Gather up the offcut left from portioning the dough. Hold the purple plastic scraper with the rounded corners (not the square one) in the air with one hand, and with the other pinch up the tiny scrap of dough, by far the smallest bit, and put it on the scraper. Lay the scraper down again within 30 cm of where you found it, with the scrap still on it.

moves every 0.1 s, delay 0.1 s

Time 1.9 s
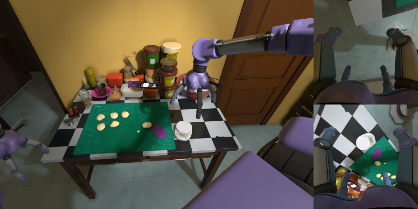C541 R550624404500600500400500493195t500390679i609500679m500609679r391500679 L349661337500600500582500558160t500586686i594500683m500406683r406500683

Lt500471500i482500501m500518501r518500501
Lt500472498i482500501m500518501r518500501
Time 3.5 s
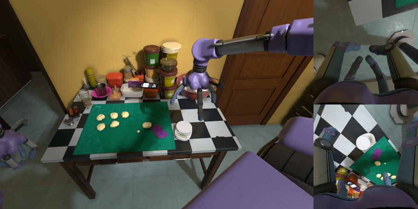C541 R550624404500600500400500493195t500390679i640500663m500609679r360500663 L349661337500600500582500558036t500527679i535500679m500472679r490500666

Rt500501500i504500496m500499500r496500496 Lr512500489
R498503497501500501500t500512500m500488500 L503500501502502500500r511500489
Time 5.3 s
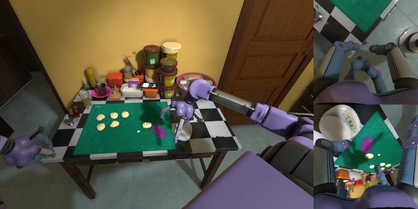C541 R525658401464592515407464495102t500432679i642500661m500554679r358500661 L371664346518591536598483494035t500527679i535500679m500472679r526500614

R479507503499503497500t500512500m500488490 L510502504506509499500
R476507504499503496500t500512500m500487486 L511502504507510498500
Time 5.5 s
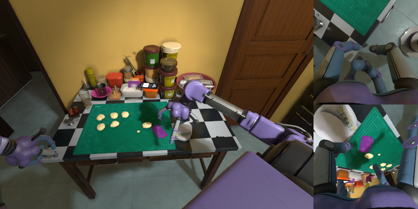C541 R521660401466593516406466497085t500441679i642500661m500545677r358500661 L373664347521590539598483486035t500527679i535500679m500472679r526500614

R473507506499503495500t500513496m500489490 L513503504507511498500
R469508507498503494500t500513491m500491494 L514503505508512498500
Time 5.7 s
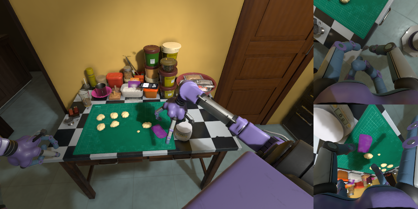C541 R516661402468594515405468500069t500449679i642500661m500537669r358500661 L376665348525588541596483478035t500527679i535500679m500472679r526500614

R467512507498503493500t500511489m500498498 L516502506510514498500
R466515506497503493500t500511488m500497499 L517503506510515498500
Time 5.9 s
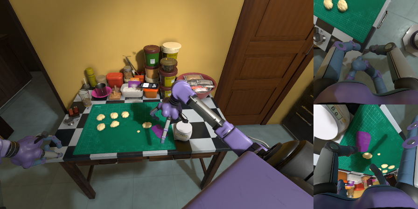C541 R510663404472595514404472502053t500458675i642500661m500531664r358500661 L379665349530585544594483469035t500527679i535500679m500472679r526500614

R467518505497504493500t500511493 L517503506510515498500
R469521505497504494500t500506498m500499499 L517503507510515498500
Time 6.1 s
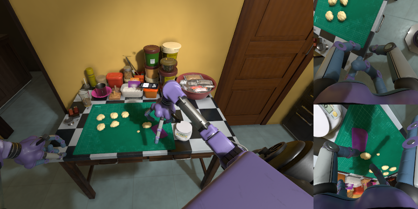C541 R502666405477597513403476505045t500465667i642500661m500530663r358500661 L383666351536581546589485458035t500527679i535500679m500472679r526500614

R469523504496504494500t500500502i502500498m500491496r498500498 L517503507510515498500
R470523503496504493500t500494502i504500496m500499500r496500496 L517502507510515498500
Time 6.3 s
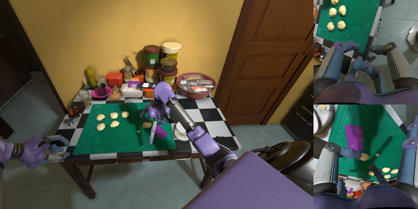C541 R494672406483598510402482509038t500471664i642500661m500528662r358500661 L388666353543576548582488444035t500527679i535500679m500472679r526500614

R470523502496504493500t500499498 L517502507510515498500
R471522502497503494500t500502497m500503502 L516503506510514498500
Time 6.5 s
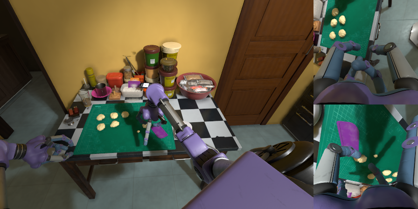C541 R489675406487599507402486511036t500468666i641500662m500524661r359500662 L391667354548573548577491437035t500527679i535500679m500472679r526500614

R472521502497503494500t500506498 L516503506509513498500
R475518502497503494500 L513502505507510498500
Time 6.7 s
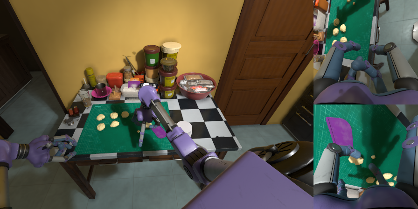C541 R482681407492600504401492514038t500469663i641500662m500527662r359500662 L395667356555568548568496427035t500527679i535500679m500472679r526500614

R479515502498503495500t500502500 L509501504505507499500
R484512501499502497500 L505501502503504499500
